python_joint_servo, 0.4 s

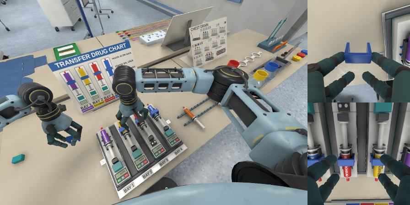R joints 78 18 -84 102 80 -94 -27, 402 6 153, 0 1 -100, -33 94 1, 70, tips 19 -43 131, 19 43 131, -19 43 131, -19 -43 131. L joints 72 64 -81 110 -87 98 -41, 377 273 129, -30 -1 -95, 4 -100 -1, 37, tips 19 26 131, 19 -28 132, -19 -15 129, -19 14 129. Torso joints 679. Base. Camera 127 -16 612, 59 -14 -79, -24 -97 0
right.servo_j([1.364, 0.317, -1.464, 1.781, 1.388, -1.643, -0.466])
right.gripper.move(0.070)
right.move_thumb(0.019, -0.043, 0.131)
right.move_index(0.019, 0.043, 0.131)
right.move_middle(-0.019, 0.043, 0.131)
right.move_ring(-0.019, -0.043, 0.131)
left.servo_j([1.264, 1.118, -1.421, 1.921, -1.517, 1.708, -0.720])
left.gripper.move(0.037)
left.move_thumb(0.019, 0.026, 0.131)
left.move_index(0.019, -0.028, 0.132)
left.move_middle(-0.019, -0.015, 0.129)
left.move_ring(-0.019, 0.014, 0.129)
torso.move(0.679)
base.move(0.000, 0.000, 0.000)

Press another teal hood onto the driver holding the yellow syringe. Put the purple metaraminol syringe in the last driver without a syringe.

right.servo_j([1.378, 0.737, -1.414, 2.015, 1.461, -1.660, -0.649])
right.move_ring(-0.019, -0.043, 0.132)
left.servo_j([1.263, 0.911, -1.400, 2.011, -1.466, 1.633, -0.157])
left.gripper.move(0.022)
left.move_thumb(0.019, 0.018, 0.129)
left.move_index(0.019, -0.014, 0.128)
left.move_middle(-0.019, -0.015, 0.128)
torso.move(0.678)
base.move(0.000, 0.000, -0.001)
